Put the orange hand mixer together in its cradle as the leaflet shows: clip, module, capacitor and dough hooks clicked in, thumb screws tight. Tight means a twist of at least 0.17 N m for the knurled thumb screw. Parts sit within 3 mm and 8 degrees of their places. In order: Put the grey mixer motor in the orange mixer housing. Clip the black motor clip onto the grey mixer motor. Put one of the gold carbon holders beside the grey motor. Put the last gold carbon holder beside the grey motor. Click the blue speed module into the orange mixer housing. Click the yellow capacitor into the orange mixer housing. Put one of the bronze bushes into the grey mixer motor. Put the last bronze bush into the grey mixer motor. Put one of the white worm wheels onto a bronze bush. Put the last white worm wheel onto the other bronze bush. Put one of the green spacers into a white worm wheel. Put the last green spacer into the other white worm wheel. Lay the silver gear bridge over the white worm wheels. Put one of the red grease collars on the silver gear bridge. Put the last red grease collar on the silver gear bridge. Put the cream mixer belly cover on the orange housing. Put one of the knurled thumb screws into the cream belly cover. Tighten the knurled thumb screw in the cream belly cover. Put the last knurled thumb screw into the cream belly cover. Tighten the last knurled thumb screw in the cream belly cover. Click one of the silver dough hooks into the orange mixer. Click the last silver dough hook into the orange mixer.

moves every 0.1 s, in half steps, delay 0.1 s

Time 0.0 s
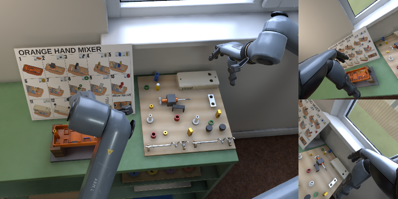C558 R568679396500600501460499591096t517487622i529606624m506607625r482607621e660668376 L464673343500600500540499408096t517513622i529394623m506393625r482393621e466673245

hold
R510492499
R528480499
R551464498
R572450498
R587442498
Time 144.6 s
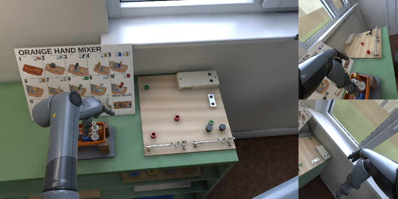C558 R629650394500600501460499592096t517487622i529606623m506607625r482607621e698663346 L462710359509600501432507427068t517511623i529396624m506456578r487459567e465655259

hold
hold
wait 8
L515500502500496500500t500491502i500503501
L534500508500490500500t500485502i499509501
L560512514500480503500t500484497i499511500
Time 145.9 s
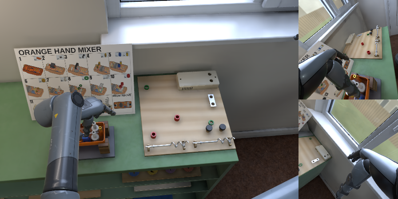C558 R629650394500600501460499592096t517487622i529606623m506607625r482607621e698663346 L464710360509600502434507426064t517508623i529398625m506456575r487459567e466654259

L581526519500472503500t500488494i499510499
L594534522500468503500t500490488
L601536523501468502500t500488487i500506492e502494496
L605536525501466502500t500489490i500510485e499498508
L603536526501466502500t500491495i499511486e497508524
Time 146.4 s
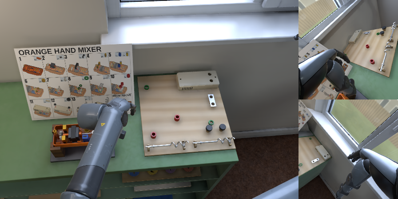C558 R629650394500600501460499592096t517487622i529606623m506607625r482607621e698663346 L487718365506600502455505411033t517485611i527415621m506456575r487459567e466653256

L601536533501468502500t500498498i499510491
L596538543501468502500t500498500i500499501
L586540558501466502500t500495499i500501499m500500498r500500498
L568538574501466502500t500499500i500501499m500500499r500501500
L542536591501466502500i500506497r500500499
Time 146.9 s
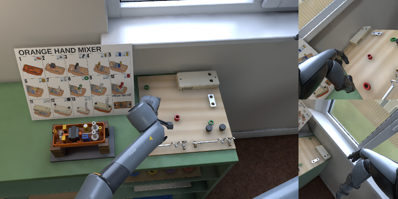C558 R629650394500600501460499592096t517487622i529606623m506607625r482607621e698663346 L512728377503600503485503401021t517478607i527424610m506456574r487459566e465661269

L516532600501466502500t500499500i499507498m500500497r500500498
L491524604501464502500t500495499i499507498r500500497
L472518605500466503500t500501500i500500501m500500501r500500501e537526585
L462516602500466503500m500500503e542516581
L461514598500468503500t500503501
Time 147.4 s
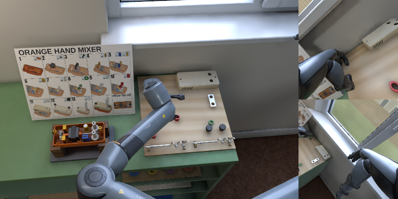C558 R629650394500600501460499592096t517487622i529606623m506607625r482607621e698663346 L512735403501600502515502401017t517477607i526430608m506456573r487460565e472673295

L465514584500472503500r500500501
L472514568501476502500
L477518550501482502500
L484520533501490502500
L492514518
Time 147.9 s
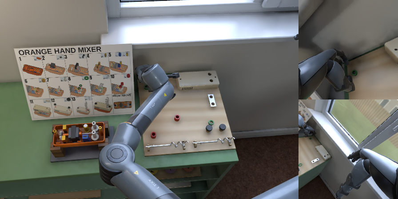C558 R629650394500600501460499592096t517487622i529606623m506607625r482607621e698663346 L505739422500600502536501407020t517479608i526429609m506456575r487460567e483677311

hold
hold
L499500498
hold
hold
hold
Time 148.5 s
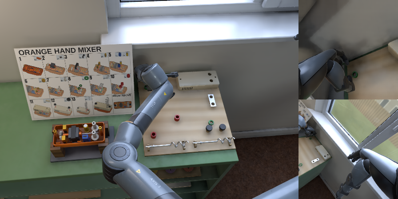C558 R629650394500600501460499592096t517487622i529606623m506607625r482607621e698663346 L504740423500600502537502407020t517479608i526429609m506456575r487460567e485679313

L499518498
L499534498
L499538498
L497532500500498500500
L499526498
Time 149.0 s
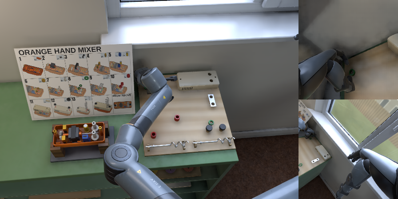C558 R629650394500600501460499592096t517487622i529606623m506607625r482607621e698663346 L504747423500600502537502407020t517479608i526429609m506456575r487460567e486682313

L502520499
L500516500e504500505
L500510500e503498503
hold
L500502500
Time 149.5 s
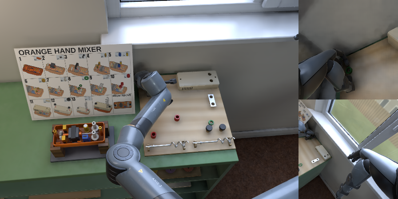C558 R629650394500600501460499592096t517487622i529606623m506607625r482607621e698663346 L504751423500600502537502407020t517479608i526429609m506456575r487460567e487683313

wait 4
Lt500497500i500503500
Lt500492500i499508500
Lt500495500i500502500
Lt500497499i500502499m500500499r500500499
Lt501496499i500503498m500500497r500500497
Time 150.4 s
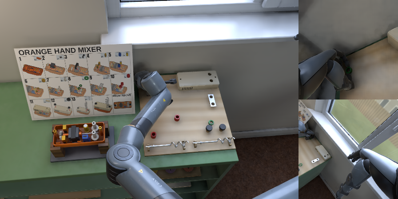C558 R629650394500600501460499592096t517487622i529606623m506607625r482607621e698663346 L504751423500600502537502407012t517474608i526434609m506456575r487460567e487683313

Lt501496499i500505498
Lt500496499m500500497r500500497
Lt500496499i500504499m500500497r500500497
Lm500500497r500500497
Li500504499m500500497r500500497
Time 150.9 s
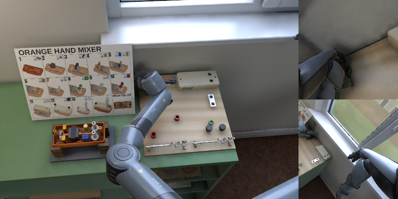C558 R629650394500600501460499592096t517487622i529606623m506607625r482607621e698663346 L504751423500600502537502407007t518470607i525437607m506456571r487460562e487684313

L502498499t501496499i500504499m500500497r500500497
L514488498500502500500i500505499m500500497
L527474495498504501500t501495499m500500497r500499498
L535464485497512500500m500500497r500499498
L537458475497518500500i500505498m500499498
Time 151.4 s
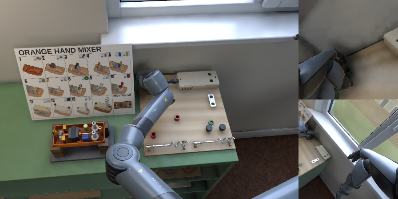C558 R629650394500600501460499592096t517487622i529606623m506607625r482607621e698663346 L507749422500600502536502407006t517469607i525438608m506456566r487459558e487682313

L525460462496522498500t501494498r500499499
L513464448496524498500
L497470430494528500500e454466447
L487472413492532499500e449460433
L481472405492536499500e450456422
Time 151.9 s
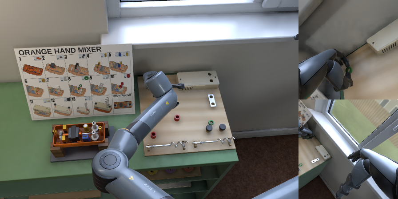C558 R629650394500600501460499592096t517487622i529606623m506607625r482607621e698663346 L512739411500600499516499401006t517469607i525438608m506455564r487458557e478676305

L478474402492536499500
L471472403492536499500
L462470408492536499500
L450468416490536501500
L440466425490536501500
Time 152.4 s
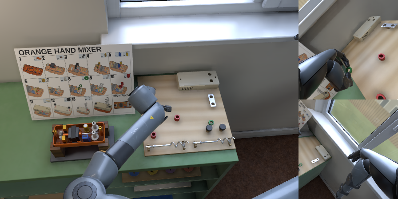C558 R629650394500600501460499592096t517487622i529606623m506607625r482607621e698663346 L505731385498600493483493402006t517469607i525438608m506455564r487458557e467664282

L428466436491538502500
L418466449491538502500
L409466463493536504500
L404468473493536504500e501484489
L404470478493536504500
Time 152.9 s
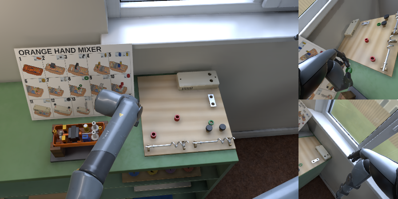C558 R629650394500600501460499592096t517487622i529606623m506607625r482607621e698663346 L485722369492599489452486413006t517469607i525438608m506455564r487458557e465657267

L408470483494534505500
L417478485494530505500
L430484487495524504500
L448496490497516503500
L465506494498508501500
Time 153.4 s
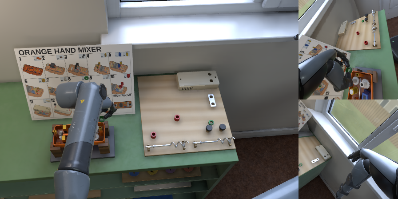C558 R629650394500600501460499592096t517487622i529606623m506607625r482607621e698663346 L462716365485598488430480432006t517469607i525438608m506455564r487458557e465656269

L482508497
hold
L500500500498500501500
hold
hold
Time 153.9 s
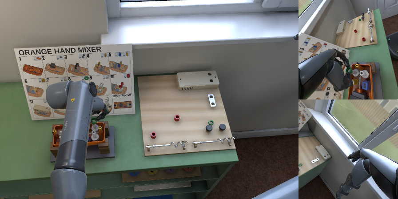C558 R629650394500600501460499592096t517487622i529606623m506607625r482607621e698663346 L457717364484598487427479435006t517469607i525438609m506455564r487458557e465657271

Lt502495498i499506497r500499500
hold
hold
L499500498502500496500
L499502498506500489500
